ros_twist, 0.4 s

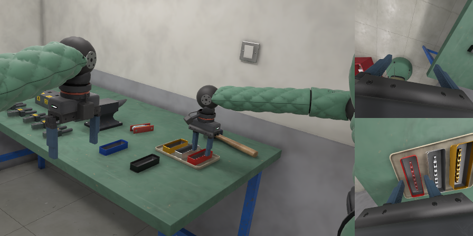R 656 -689 45, 0 0 -100, 99 -14 0, 52. L 727 -138 212, 0 0 -100, 0 -100 0, 110. Camera 171 356 540, 48 -82 -31, -84 -53 11

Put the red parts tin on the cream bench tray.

right_twist: {linear: {x: -0.037, y: 0.027, z: 0.186}, angular: {x: 0.00, y: 0.00, z: 0.00}}
right_gripper: {position: 0.052}
left_twist: {linear: {x: 0.000, y: 0.001, z: 0.000}, angular: {x: 0.00, y: 0.00, z: 0.00}}
left_gripper: {position: 0.110}
